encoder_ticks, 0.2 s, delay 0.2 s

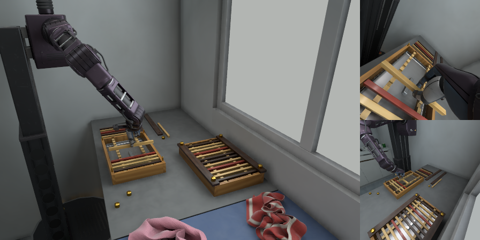R joints 13 81 -66 85 143 -42 -123, 259 -378 100, 1 2 -100, 19 98 2, 0, tips 13 30 104, 14 48 105, 6 37 54, -8 33 49, -17 32 46. Torso joints 850. Base. Camera -52 -1330 614, 47 80 -38, 86 -51 -1
2192,2967,1293,3014,3677,1570,646,0,13,30,104,14,48,105,6,37,54,-8,33,49,-17,32,46,850,0,0,2048

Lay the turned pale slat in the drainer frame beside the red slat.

2178,2928,1294,2960,3676,1560,612,0,14,41,100,15,38,101,6,37,54,-8,34,49,-17,32,46,850,0,0,2048
